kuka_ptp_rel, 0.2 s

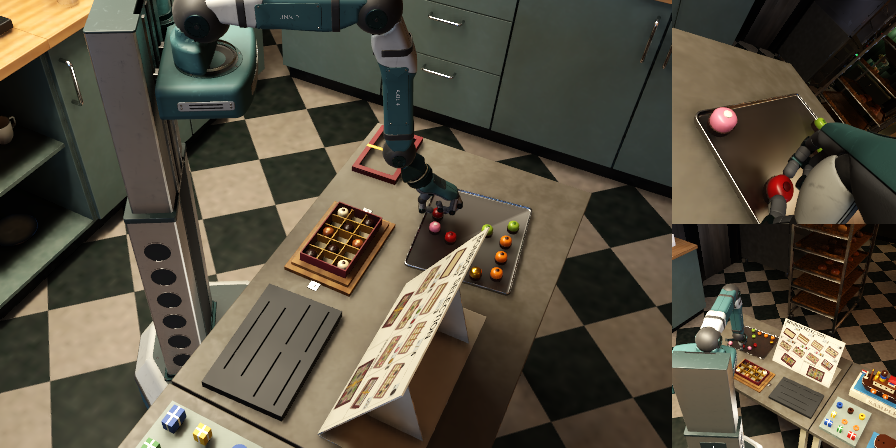R joints 8 79 96 -32 0, 582 -55 16, 0 0 -100, 99 -13 0, 12, tips 17 27 106, 18 65 107, 6 43 72. Torso joints 860. Base. Camera 228 -1265 1231, 6 70 -71, 100 -6 2

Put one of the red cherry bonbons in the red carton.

PTP_REL {A1 0.00, A2 0.03, A3 -0.06, A4 0.05, A5 0.00}
GRIP(9.7)
SET_middle({middle_x 0.0, middle_y 0.1, middle_z -2.6})
